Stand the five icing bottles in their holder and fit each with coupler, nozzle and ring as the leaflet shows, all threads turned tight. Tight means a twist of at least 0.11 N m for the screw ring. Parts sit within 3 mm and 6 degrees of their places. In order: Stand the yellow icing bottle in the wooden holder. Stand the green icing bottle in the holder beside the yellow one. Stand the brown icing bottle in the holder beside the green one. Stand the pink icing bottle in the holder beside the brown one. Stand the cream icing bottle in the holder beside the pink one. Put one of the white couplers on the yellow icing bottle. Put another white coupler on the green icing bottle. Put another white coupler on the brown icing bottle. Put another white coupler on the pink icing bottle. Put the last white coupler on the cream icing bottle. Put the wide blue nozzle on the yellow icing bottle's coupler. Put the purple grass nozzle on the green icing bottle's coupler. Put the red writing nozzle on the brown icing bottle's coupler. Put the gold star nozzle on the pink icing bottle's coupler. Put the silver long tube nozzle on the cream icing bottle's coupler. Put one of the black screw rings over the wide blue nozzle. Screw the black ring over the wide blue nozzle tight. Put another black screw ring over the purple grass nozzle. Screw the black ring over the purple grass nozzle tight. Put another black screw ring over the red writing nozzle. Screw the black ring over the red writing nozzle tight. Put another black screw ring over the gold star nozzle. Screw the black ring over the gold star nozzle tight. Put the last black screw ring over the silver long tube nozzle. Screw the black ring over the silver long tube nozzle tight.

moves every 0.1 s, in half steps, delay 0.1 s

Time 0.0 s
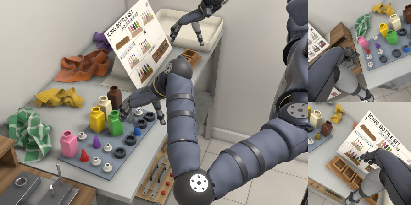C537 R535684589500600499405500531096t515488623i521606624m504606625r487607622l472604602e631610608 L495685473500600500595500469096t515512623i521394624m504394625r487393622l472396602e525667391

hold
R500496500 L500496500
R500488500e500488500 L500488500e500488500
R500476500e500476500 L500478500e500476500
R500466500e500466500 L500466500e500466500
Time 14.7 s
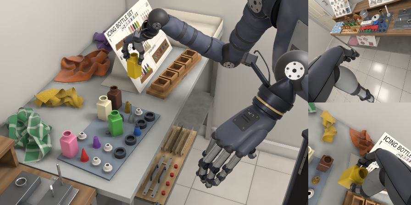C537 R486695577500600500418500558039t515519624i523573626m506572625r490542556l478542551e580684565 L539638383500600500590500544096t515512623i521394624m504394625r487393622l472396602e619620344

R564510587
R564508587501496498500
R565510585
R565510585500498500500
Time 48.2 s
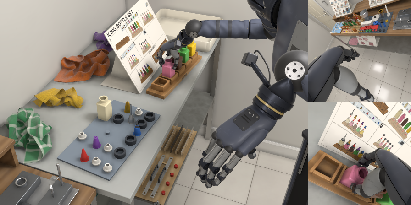C537 R517723607500600500414500551039t515519624i524572625m507572625r490543556l478542551e617666581 L539637383500600500590500544096t515512623i521394624m504394625r487393622l472396602e618620344

hold
R500500500t502514498i500493499m499493498
R500498500t501505500i500498500m500498500
Rt500499500i500501500m500501500
R500498500t500498500i500502500m500502500
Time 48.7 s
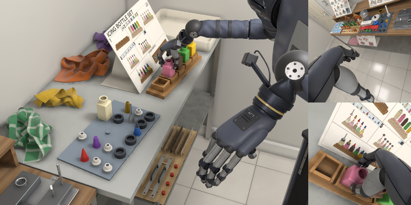C537 R517723607500600500414500551042t515517625i524573626m506573626r490543556l478542551e617666581 L539638383500600500590500544096t515512623i521394624m504394625r487393622l472396602e618620344

Rt500497500i500504500m500504500
Rt500497500i500504500m500504500
Rt500491500i500511500m500511500r500498504l500498504
R500494500t500493500r500499504l500499503
R498480499r500498507l501498506
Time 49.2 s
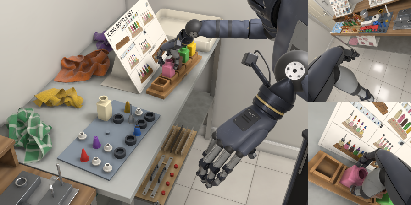C537 R517723607500600500414500551055t515511625i524581626m506581626r490542558l478541553e617666582 L539638383500600500590500544096t515512623i521394624m504394625r487393622l472396602e618620344

R490468489t500499500r500500504l500500503
R473466471r500500504l500500503
R454472453r500500502l500500502
R437480438500498500500r500500502
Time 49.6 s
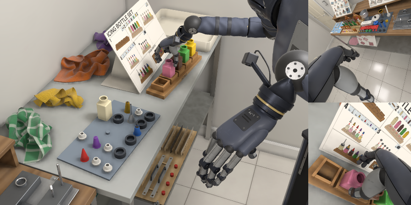C537 R513717603500600500414500551062t515508625i524585626m506585626r490541563l478540557e613667583 L539637383500600500590500544096t515512623i521394624m504394625r487393622l472396602e618620344

R429486432
R427490429500498500500r500500501l501500501e430522499
R428494430500496500500r500499501e427518497
R428496430e423520492
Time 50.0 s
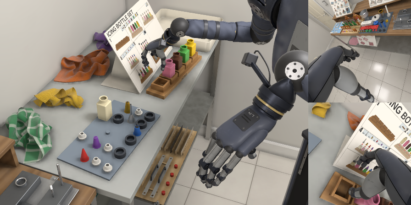C537 R498714588500600500413500550062t515508625i524585626m506585626r490541565l478540559e598672582 L539637383500600500590500544096t515512623i521394624m504394625r487393622l472396602e618620344

R429494428r500499501l500499501e420520485
R429494428500498500500
R427496429499496502500
R427496429
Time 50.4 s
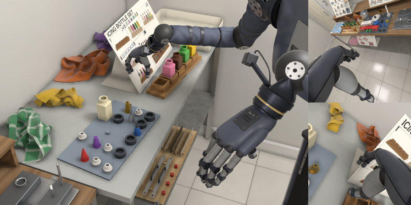C537 R482713573500600500412500548062t515508625i524585626m506585626r490540566l478539560e580676578 L539637383500600500590500544096t515512623i521394624m504394625r487393622l472396602e618620344

R429494428500498500500
R429494428500498500500
R429498428500496500500
R430502431
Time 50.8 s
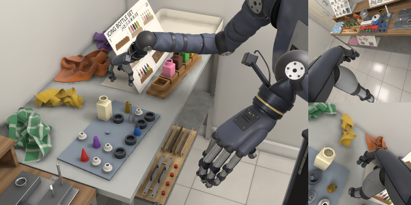C537 R466712557500600500411500546062t515508625i524585626m506585626r490540566l478539560e562678569 L539637383500600500590500544096t515512623i521394624m504394625r487393622l472396602e618620344

R437504438499498502500
R452510452
R471514468
R488508485
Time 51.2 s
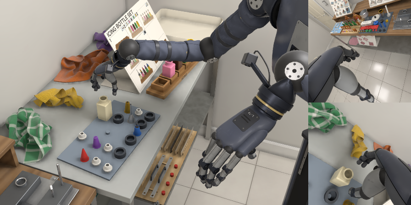C537 R454714545500600500411500545062t515508625i524585626m506585626r490540566l478539560e552678560 L539638382500600500590500544096t515512623i521394624m504394625r487393622l472396602e618620344

hold
hold
hold
R502524501t500504500i500496500m500495500
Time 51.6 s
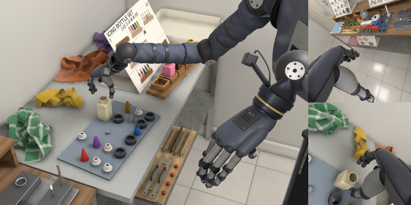C537 R453714544500600500411500545062t515508625i524585626m506585626r490540566l478539560e551678559 L539637383500600500590500544096t515512623i521394624m504394625r487393622l472396602e618620344

R502546501500498500500
R500550500t500504500i500496500m500495500
R499540502t500504500i500495500m500495500
R500528500500500500500t500504500i500495500m500495500
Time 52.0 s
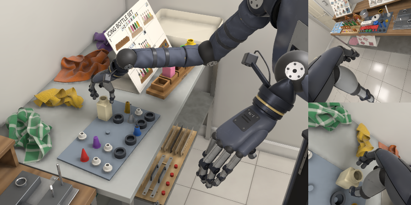C537 R453723544500600500410500544054t515512625i524581626m506580626r490540566l478539560e553680558 L539638383500600500590500544096t515512623i521394624m504394625r487393622l472396602e618620344

R503518499t500504500i500495500m500494500
R500508500t500504500i500494500m500494500
R500502500t500504500i500494500m500494500
Rt500504500i500494500m500494500
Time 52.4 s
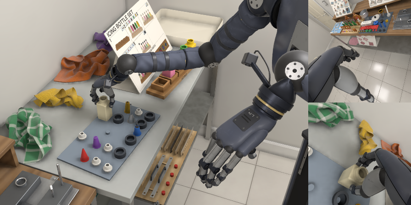C537 R453726544500600500410500544043t515516625i524575626m506574626r490540566l478539560e553680557 L539638383500600500590500544096t515512623i521394624m504394625r487393622l472396602e618620344

Rt500501500i500499500m500499500
R502496501t500508499i499497499m500497498r500500499l501501499
R507478504t501515497i499494498m500494497r500500497l501500497e500492514
R513458513t501519496i499491498m500491497e505490526
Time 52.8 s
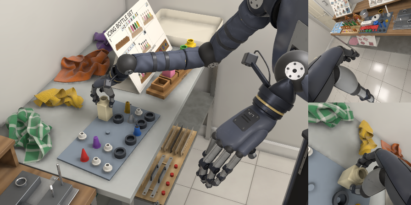C537 R454725545500600500410500544040t515517625i524572625m506572625r490540565l479539559e554680558 L539638383500600500590500544096t515512623i521394624m504394625r487393622l472396602e618620344

R533444530r500500497l501500497
R557442549500502500500t501518496i499490498m499490497r500500497l501501497
R570450562
R578462567500502500500r500500497l500500498
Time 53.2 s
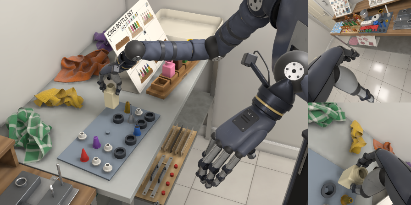C537 R464714554499600500411500545039t515519624i524572625m506572625r490540561l479540555e563678569 L539638383500600500590500544096t515512623i521394624m504394625r487393622l472396602e618620344

R581474571r500501497l500500498
R581480571501504498500
R581484571
R583486570r500501498l500501498
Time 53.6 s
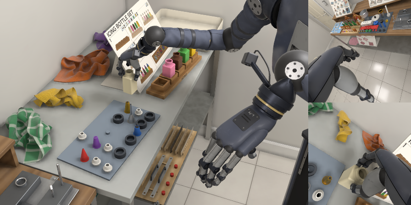C537 R482709569500600500412500547039t515518624i524572625m506572625r490541558l479540553e581675579 L539638383500600500590500544096t515512623i521394624m504394625r487393622l472396602e618620344

R583486570498502499500e591476528
R582488572500504500500e591476521
R581496571r499501499l500501499e588478510
R575506565501502498500e583480502
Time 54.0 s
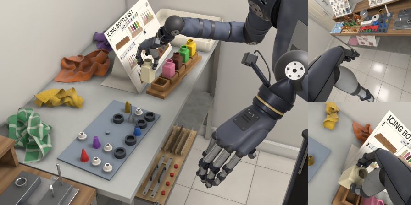C537 R500707585499600500413500549039t515518624i524572625m506572625r490541557l478541551e601670583 L539638383500600500590500544096t515512623i521394624m504394625r487393622l472396602e618620344

R557518549e561486496
R534528528e537494493
R516520512
hold
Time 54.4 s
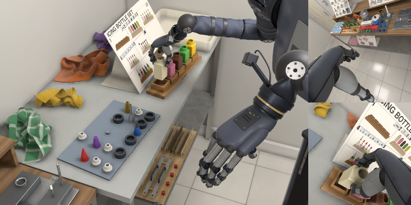C537 R509711592500600500413500549039t515518624i524572625m506571625r490542556l478542551e611668582 L539637383500600500590500544096t515512623i521394624m504394625r487393622l472396602e618620344

R500500500
hold
R500500500
R498512499
R497524498
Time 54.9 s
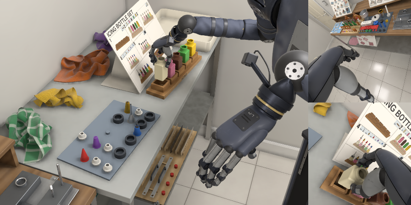C537 R509712592500600500413500549039t515518624i524572625m506571625r490542556l478542551e611669582 L539638383500600500590500544096t515512623i521394624m504394625r487393622l472396602e618620344

R498530499
R500532500500498500500
R501530498
R501524498
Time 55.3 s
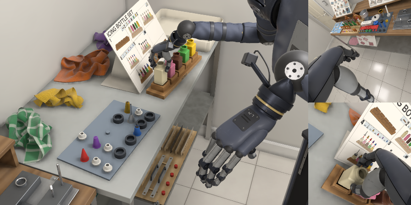C537 R508719592500600500412500548039t515518624i524572625m506571625r490542556l478542551e611670580 L539638383500600500590500544096t515512623i521394624m504394625r487393622l472396602e618620344

R500520500
R500518500
R500510500
R500506500
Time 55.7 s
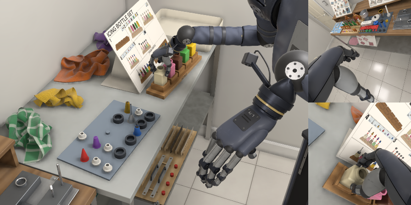C537 R508723592500600500412500548039t515518624i524572625m506571625r490542556l478542551e610672579 L539638383500600500590500544096t515512623i521394624m504394625r487393622l472396602e618620344

Rt500518497m500491498r500501499
hold
hold
R500500500t501514498i500493499m500493498
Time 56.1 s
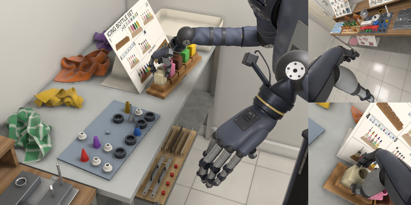C537 R508723592500600500412500548039t514518624i524572625m506572626r490543556l478542551e610672579 L539637383500600500590500544096t515512623i521394624m504394625r487393622l472396602e618620344

R500498500t500505499i500498499m500498499
Rt500499500i500501500m500501500
Rt500498500i500502500m500502500
Rt500497500i500503500m500503500
Rt500497500i500504500m500504500
Rt501492500i500509500m500509500r500498504l500499504
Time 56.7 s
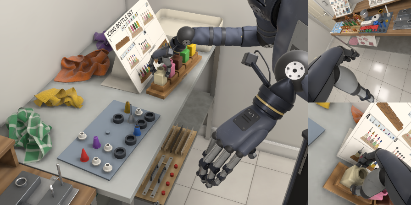C537 R508723592500600500412500548045t514515624i524574625m506574626r490543556l478542551e610672579 L539638383500600500590500544096t515512623i521394624m504394625r487393622l472396602e618620344

R500496500t501506500i500496500m500496500r500497510l501497509
R499480497t501507500i500495500m500494500r500498510l501498508
R498462492t500507500i500495500m500494500
R489450477500506500500t500501500
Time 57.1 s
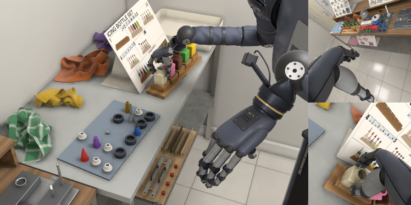C537 R508720591500600500412500548042t515517625i524574625m506573626r490540565l479539559e610671579 L539638383500600500590500544096t515512623i521394624m504394625r487393622l472396602e618620344

R479448459500512500500t501508499i499497500m500496499r500500499
R469462441500520500500t501514498i499493499m500493498r500500497l500500497e452526487
R463482427500528500500t500503500i500498500m500499500r501500500l500500501
R462498425498532499500t500502500i500498500m500499500r500500501l500500501
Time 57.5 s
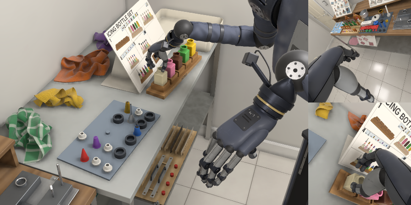C537 R503711581500600500419500558027t516527623i523569625m506568624r490540564l478539558e601677576 L539637383500600500590500544096t515512623i521394624m504394625r487393622l472396602e618620344

R464508428498534499500t499495501i501502501m500503501
R465516431500534500500
R467520432500534500500
R468528431500534500500t500499500m500501500
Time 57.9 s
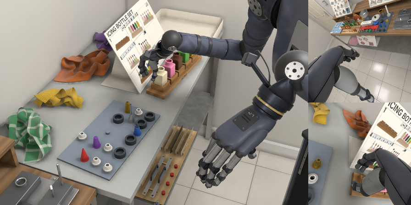C537 R495714566500600500436500577033t515523624i524571626m506571625r490540566l478539560e586686563 L539637383500600500590500544096t515512623i521394624m504394625r487393622l472396602e618620344

R465536431500532500500
R468552438500526500500e454518438
R475562449500520500500e468512449
R487560468
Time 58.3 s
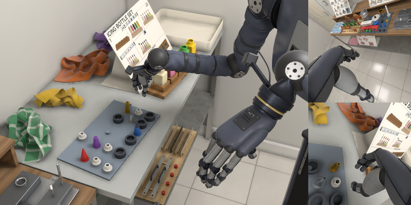C537 R488723552500600500455500589034t515523624i524571626m506571625r490540566l478539560e576690550 L539638382500600500590500544096t515512623i521394624m504394625r487393622l472396602e618620344

R494548487500502500500
R499526497
R500508500
R500500500
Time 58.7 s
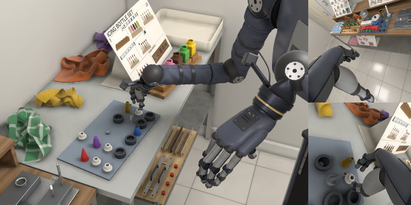C537 R487731549500600500457500590034t515523624i524571626m506571625r490540566l478539560e576691547 L539637383500600500590500544096t515512623i521394624m504394625r487393622l472396602e618620344

hold
hold
hold
R500514500t500505500i500493500m500495500
R500528500
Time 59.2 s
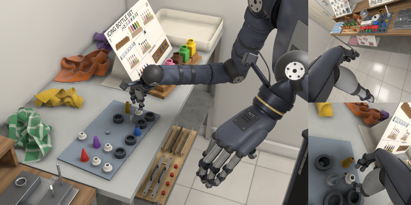C537 R486731549500600500457500590033t515523624i524571626m506571625r490540566l478539560e576691547 L539638383500600500590500544096t515512623i521394624m504394625r487393622l472396602e618620344

R499532497i500493499m500495500
R501526498t500504500i500493499m500495500
R501518498t500504500i500494500m500495500
R500512500m500495500
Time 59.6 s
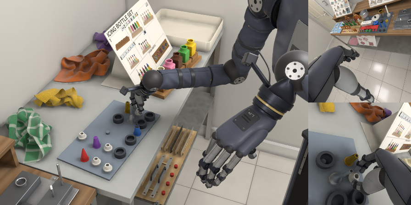C537 R486738549500600500457500590020t515528624i524561625m506564625r490540566l478539560e576691546 L539638383500600500590500544096t515512623i521394624m504394625r487393622l472396602e618620344

Rt500504500i499495500m500495500
Rt500499500i499494500m500495500
Ri500499500m500495500
Rm500495500
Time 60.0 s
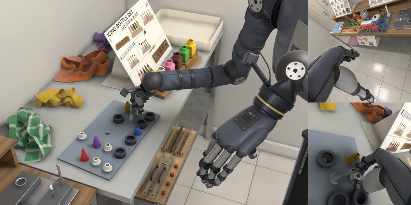C537 R486738549500600500457500590014t515529625i524557626m506558625r490540566l478539560e576691546 L539637383500600500590500544096t515512623i521394624m504394625r487393622l472396602e618620344

R503498499t501503500i500497499m500501500
R503480502t501509498i499494498m500500499r500500499l501500499
R503456507t501513497i499492498m500498498r500500497l501500497
R509430520t500508498i499495499m500498499e502494527
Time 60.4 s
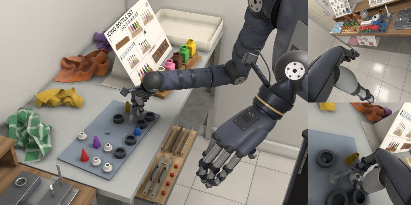C537 R487735549500600500457500590012t515530624i524556626m506557625r490540565l479539559e576691547 L539638383500600500590500544096t515512623i521394624m504394625r487393622l472396602e618620344

R520416536500496500500t501508498i499495498m500497499r500500497
R531418557500492500500t501509498i498494498m500496499r500500497l501500498
R538430571500488500500t502510497m500495498l501500498
R545446582500486500500t502511497i498493498r500500497l501500498
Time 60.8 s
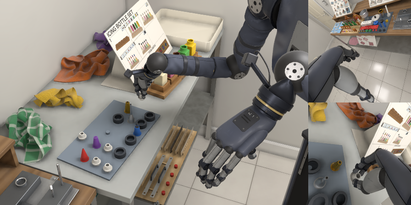C537 R492719558500600500453500588011t514530624i524556626m506557625r490540562l479539556e582688557 L539638382500600500590500544096t515512623i521394624m504394625r487393622l472396602e618620344

R547460591500484500500r500501497l500500498
R548468593500484500500t502511497l500500498
R550472594501484498500t502512497r500501497l500500498e570460558
R553476594501482498500l500501498e573456552
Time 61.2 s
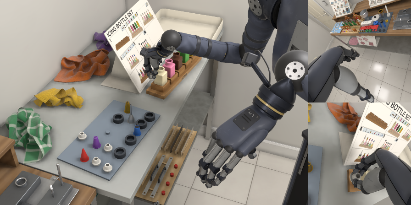C537 R502710577500600500443500582011t514531624i524555626m507557625r490541559l479539553e596682570 L539637383500600500590500544096t515512623i521394624m504394625r487393622l472396602e618620344

R551476593500482500500r500501498e572456543
R551476595500482500500
R551476595500482500500
R553476594502482501500i498492497r499502499l500501499
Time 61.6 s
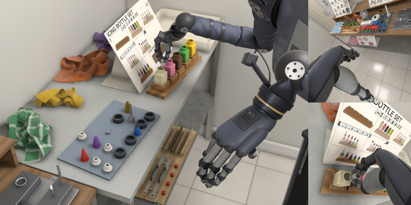C537 R514705598500600500432500573011t514531624i524556626m507557625r490541557l479540552e611672578 L539637383500600500590500544096t515512623i521394624m504394625r487393622l472396602e619620344

R551476593502482501500
R550476594500482500500
R551476595500484500500e533466516
R551476595500484500500e518484504
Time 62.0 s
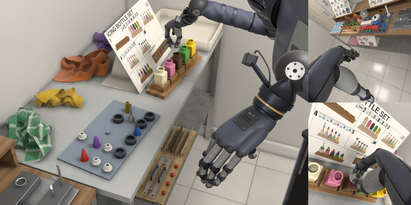C537 R525699619500600500423500563011t514531624i524555626m507557625r490543556l478541551e621662583 L539638383500600500590500544096t515512623i521394624m504394625r487393622l472396602e619620344

R553478594500484500500e504500498
R551486593500484500500e499494506
R551498593500486500500e492494509
R546516585503490499500e482504506
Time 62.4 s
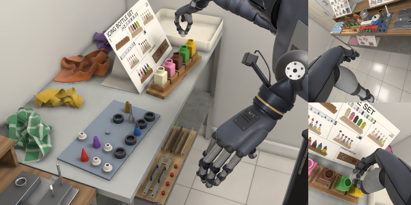C537 R536695639500600499416500554011t514531624i524555626m507557625r490543556l478541551e621661584 L539638383500600500590500544096t515512623i521394624m504394625r487393622l472396602e618620344

R538536568503492499500e481508505
R523548543
R509546520
R504530505500500500500
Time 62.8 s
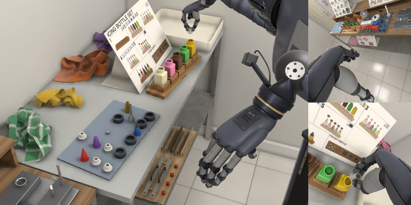C537 R543703652500600500413500550011t514531624i524555626m507557625r490543556l478541551e618663584 L539637383500600500590500544096t515512623i521394624m504394625r487393622l472396602e618620344

hold
hold
hold
R501516498
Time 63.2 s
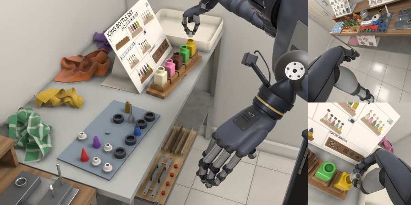C537 R543706652500600500413500550011t514531624i524555626m507557625r490543556l478541551e618664583 L539638383500600500590500544096t515512623i521394624m504394625r487393622l472396602e618620344

R501530498t503512497
R503532499
R501528498501498498500
R500520500
